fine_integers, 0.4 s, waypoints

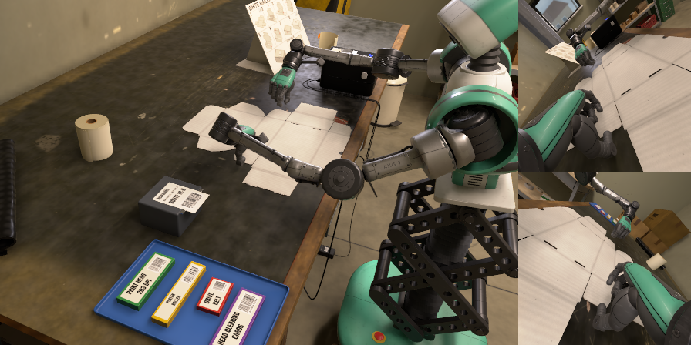R 618 -209 25, 1 22 -97, 4 97 22, 24, tips 16 20 106, 17 74 107, 6 44 74, -10 40 66, -21 39 60. L 610 141 22, 1 -21 -98, -4 98 -21, 25, tips 16 -19 106, 17 -74 107, 6 -44 74, -10 -40 66, -21 -39 59. Base. Camera 205 1149 748, 27 -76 -59, -93 -37 5
61824,-20865,2493,591,31176,3511,2426,1622,1966,10617,1661,7401,10727,594,4383,7425,-965,4046,6631,-2142,3919,6000,61034,14066,2210,-664,31212,-3347,2456,1641,-1947,10642,1658,-7435,10723,615,-4371,7445,-1011,-3987,6574,-2100,-3892,5949,0,0,0

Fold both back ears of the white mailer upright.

61753,-20807,916,591,31178,3510,2434,1625,1954,10612,1652,7438,10729,595,4380,7358,-965,4048,6636,-2124,3921,6011,61117,14158,766,-679,31209,-3357,2489,1665,-1890,10606,1646,-7434,10779,616,-4368,7377,-1017,-3994,6536,-2102,-3890,5921,21,-25,7
